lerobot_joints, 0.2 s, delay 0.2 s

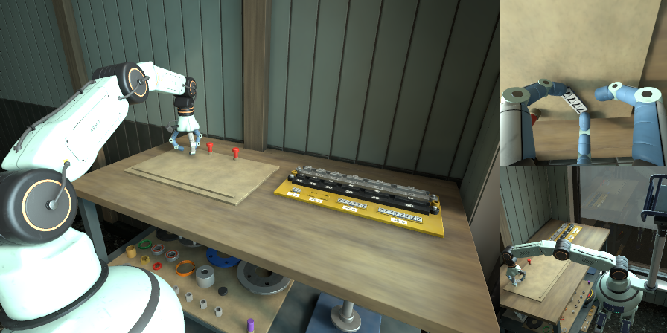R joints 74 58 43 11 76 -42, 174 -657 15, 1 0 -100, 83 -56 0, 47, tips 0 -36 137, 23 13 131, -27 18 133. Torso joints 166. Base. Camera -548 171 414, 43 -81 -40, -88 -47 0
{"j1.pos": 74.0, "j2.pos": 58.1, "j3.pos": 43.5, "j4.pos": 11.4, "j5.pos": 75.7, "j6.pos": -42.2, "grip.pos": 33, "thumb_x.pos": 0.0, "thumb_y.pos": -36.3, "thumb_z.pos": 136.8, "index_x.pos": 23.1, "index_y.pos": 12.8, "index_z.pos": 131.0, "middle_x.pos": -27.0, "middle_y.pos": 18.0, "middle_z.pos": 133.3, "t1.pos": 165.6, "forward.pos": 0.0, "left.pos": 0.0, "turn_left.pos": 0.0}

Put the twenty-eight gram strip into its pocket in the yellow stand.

{"j1.pos": 72.5, "j2.pos": 57.1, "j3.pos": 44.7, "j4.pos": 11.4, "j5.pos": 75.1, "j6.pos": -40.7, "grip.pos": 23, "thumb_x.pos": 0.0, "thumb_y.pos": -32.4, "thumb_z.pos": 135.7, "index_x.pos": 24.1, "index_y.pos": 13.9, "index_z.pos": 132.0, "middle_x.pos": -25.2, "middle_y.pos": 12.9, "middle_z.pos": 132.3, "t1.pos": 165.6, "forward.pos": -0.1, "left.pos": 0.0, "turn_left.pos": 0.0}
